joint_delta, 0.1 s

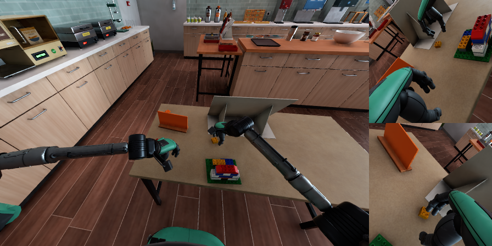R joints 35 28 -41 94 26 -66 25, 549 -108 829, -1 0 -100, 96 27 -1, 42, tips 15 18 124, 24 75 125, 6 75 125, -10 41 66, -21 39 60. L joints 62 61 -88 126 32 -51 50, 400 112 847, 1 1 -100, -86 51 0, 39, tips 15 -20 124, 24 -74 125, 6 -74 125, -10 -40 66, -21 -39 60. Torso joints 292. Base. Head 7 40. Camera 117 10 1351, 71 9 -70, 12 -99 -1

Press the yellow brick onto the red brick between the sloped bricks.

R547453487349532591416501t500500500i500500500l500500500 L500500500500500500500499t500500500i500499500m500499500r500500499l500500500
